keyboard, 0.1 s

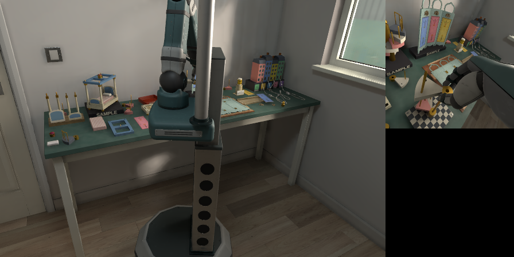R 30 451 1539, -26 94 21, 66 1 75, 17, tips 16 29 124, 21 59 125, 4 62 125. Base. Camera 1479, 1 45 89, 100 -3 0

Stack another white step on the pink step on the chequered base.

> d1 f2 x15
